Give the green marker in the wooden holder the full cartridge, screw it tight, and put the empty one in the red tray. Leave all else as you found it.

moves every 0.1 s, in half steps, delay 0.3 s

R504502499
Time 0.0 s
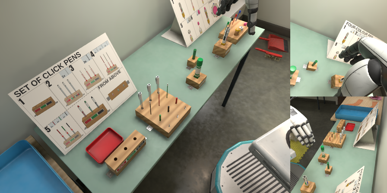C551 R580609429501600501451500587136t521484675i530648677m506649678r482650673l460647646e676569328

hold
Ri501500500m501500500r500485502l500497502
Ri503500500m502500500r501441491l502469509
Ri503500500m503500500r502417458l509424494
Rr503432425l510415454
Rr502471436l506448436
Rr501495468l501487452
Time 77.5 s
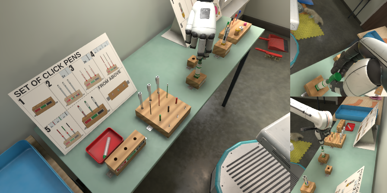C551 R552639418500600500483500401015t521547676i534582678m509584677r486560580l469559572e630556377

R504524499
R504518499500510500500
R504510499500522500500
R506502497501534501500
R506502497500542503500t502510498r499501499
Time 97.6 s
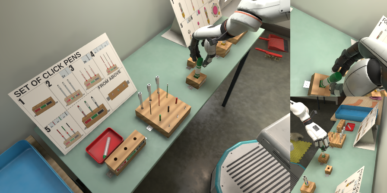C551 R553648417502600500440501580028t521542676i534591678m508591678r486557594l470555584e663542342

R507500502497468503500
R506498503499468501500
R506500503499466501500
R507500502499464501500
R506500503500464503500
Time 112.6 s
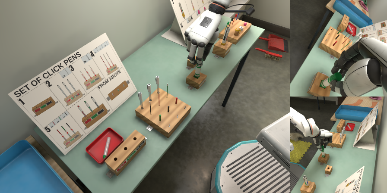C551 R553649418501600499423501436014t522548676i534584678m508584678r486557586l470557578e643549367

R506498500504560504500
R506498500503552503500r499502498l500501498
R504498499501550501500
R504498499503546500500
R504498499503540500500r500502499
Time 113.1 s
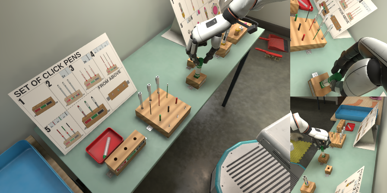C551 R553649418501600499400501505015t522548676i534583678m508583678r486558581l469558573e656543350

R504498499503534500500
R504500499503532500500
R504500499503532500500
R504498499501534501500
R504500499500534500500
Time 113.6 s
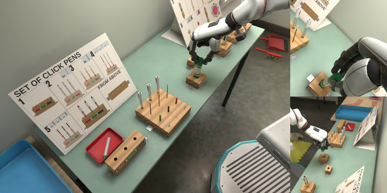C551 R553648418500600499411500545014t522548676i534583678m508583678r486561580l469559572e662542343

R504500499501534499500
R504500501501536499500
R504498501501536499500
R503498500501536499500
R504500499501538499500
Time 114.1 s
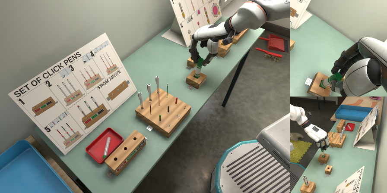C551 R553649417500600500430500571014t521548676i534583678m508584678r486561580l469559572e664542342

R504500499500554500500
R503500500499568499500
R501500499500576497500
R501500499500576497500
R501500499500574497500
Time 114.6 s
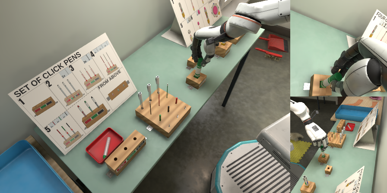C551 R553649418499600500470500595014t519548676i534583678m509584678r486561580l469559572e658543344

R501500499500568497500t507510498m500493497
R504500499499560499500
R504502499497554497500
R504502499497550497500t507511497i499497499m500491496
R503502497499546499500
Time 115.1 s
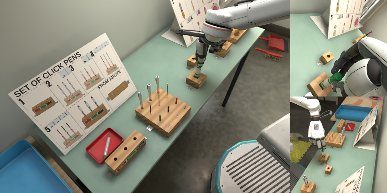C551 R552648418499600501536499593014t518548676i534581677m509585679r486561580l469559572e641546350

R504502499499542499500
R504502499499538499500
R504502499499534499500
R504502499497528500500
R504502499497524500500
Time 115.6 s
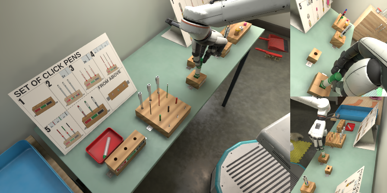C551 R552648418499600501573500569014t520548676i534582677m509585678r486561580l469559572e629550355

R506502497499522499500
R506502497500516500500
Rt507512497m499491496
hold
hold
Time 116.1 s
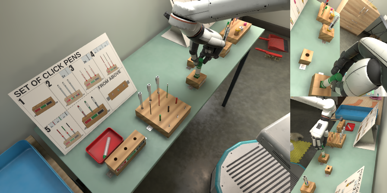C551 R552648418500600501586500551014t520548676i534581677m509585678r486561580l469559572e624553358

Rt504506498i499498499m500495498
R506500500t500501500i500499500m500499500
Rt500499500i500501500m500501500
Rt500499500i500502500m500502500
Rt500499500i500502500m500503500
Rt500498500i500503500m500503500
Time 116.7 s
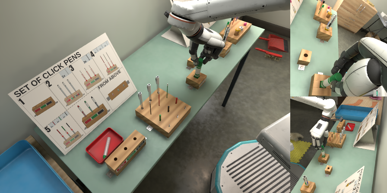C551 R552648418500600500588500548016t519546676i534582677m509585678r486561580l469559572e624553358

Rt501492500i500509500m500508500r500498503l501498503
Rt501487500i500514500m500512500r500499505l501497508
Rt502490500i500512501r500496507l500499506
Rt501495500r500498508l500499503
Rr500499507l500500502
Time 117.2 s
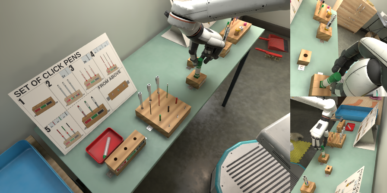C551 R552648418500600500588500548035t520538676i534593677m509595678r486559583l470557576e624553358

Ri500501500l500500502
R504498499r500500503l501500502
R504494499500496500500l501500502
R504490499500492500500l501500502
R504490499500492500500l500500503
